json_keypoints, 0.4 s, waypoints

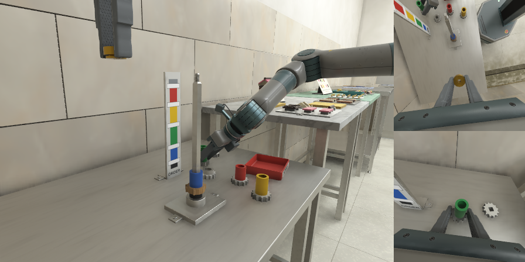R 773 -128 21, 69 -13 -71, -19 -98 0, 47. L 681 324 353, 0 0 -100, -97 23 0, 33. Base. Camera 385 588 318, 49 -84 -23, -86 -50 1
{"right": {"points": [690.2, -112.0, 105.8, 779.7, -94.9, 20.8, 767.1, -161.1, 20.9]}, "left": {"points": [680.8, 323.7, 473.0, 655.0, 330.0, 353.1, 706.4, 318.1, 353.0]}, "base": [0.0, 0.0, 0.000]}

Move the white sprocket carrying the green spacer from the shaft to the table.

{"right": {"points": [689.1, -113.2, 104.4, 777.9, -99.8, 19.7, 767.6, -156.3, 19.5]}, "left": {"points": [680.3, 323.5, 473.5, 670.2, 325.8, 353.5, 690.5, 321.0, 353.5]}, "base": [0.5, 0.0, 0.000]}
